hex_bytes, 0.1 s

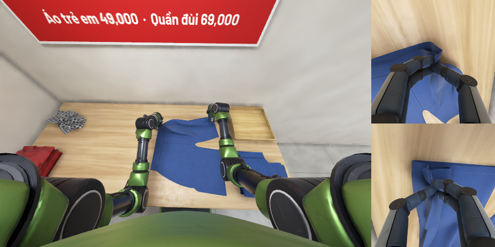R 192 798 548, 0 100 4, 29 4 -95, 0, tips 0 -6 141, 12 7 143, -12 7 144. L -184 753 465, 0 97 24, 40 -22 89, 0, tips 0 6 141, 12 -7 144, -12 -6 144. Base. Head 0 57. Camera 1649, 0 84 54, 100 0 0

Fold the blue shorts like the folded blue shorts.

7F881974D8418137F2FFF8008008008008008008008008007F88037FF7F28067FFFFF800800800800800800800800800800800800800800
